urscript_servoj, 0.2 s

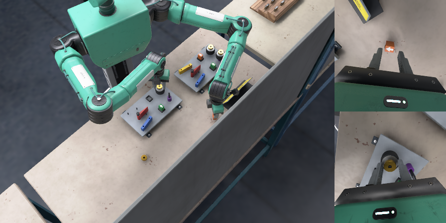R joints 97 0 -102 120 -91 76 154, 321 94 948, 2 0 -100, 58 81 1, 37. L joints 74 50 -79 103 80 -91 121, 582 263 925, 0 0 -100, 93 -36 0, 38. Torso joints 641. Camera 1210 -255 2420, -44 19 -88, 48 87 -6
servoj([1.6970, 0.0043, -1.7831, 2.0881, -1.5828, 1.3336, 2.6965]) # right
rq_move(169) # right
servoj([1.2965, 0.8646, -1.3751, 1.7927, 1.3940, -1.5942, 2.1095]) # left
rq_move(166) # left
set_torso([0.641])

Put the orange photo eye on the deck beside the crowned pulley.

servoj([1.6947, 0.0082, -1.7812, 2.0898, -1.5845, 1.3319, 2.3871]) # right
